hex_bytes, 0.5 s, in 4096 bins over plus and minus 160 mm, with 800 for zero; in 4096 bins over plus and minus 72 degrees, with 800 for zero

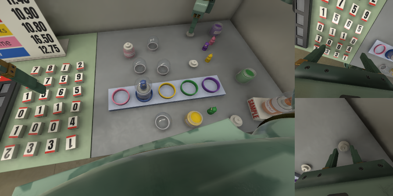R 223 349 533, 0 100 0, 40 0 92, 37. L -315 228 107, 0 100 1, 96 0 29, 110. Base. Camera 1191, 0 92 40, 100 0 0

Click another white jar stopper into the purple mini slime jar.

8088008C17F87FC802A8D800800800800800800000800800800
